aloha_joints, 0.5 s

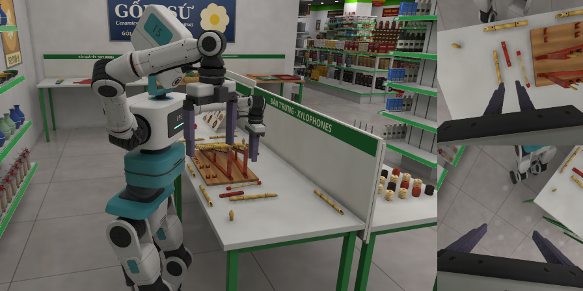R joints -17 138 27 69 -46 106 -145, 420 -429 448, 0 0 -100, 50 87 0, 128. L joints 84 53 -73 114 93 -104 93, 409 234 183, -2 1 -100, -53 85 2, 31. Torso joints 381. Base. Camera 688 -1266 739, -27 91 -31, 96 29 2
[1.474, 0.920, -1.267, 1.984, 1.618, -1.818, 1.620, 0.24, -0.293, 2.416, 0.472, 1.208, -0.811, 1.857, -2.533, 1.00, 0.381, 0.000, 0.000, 0.000]

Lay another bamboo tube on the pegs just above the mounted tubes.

[1.268, 0.770, -1.385, 1.874, 1.366, -1.611, 1.628, 0.24, -0.291, 2.412, 0.470, 1.215, -0.812, 1.852, -2.531, 1.00, 0.383, 0.000, 0.000, 0.000]
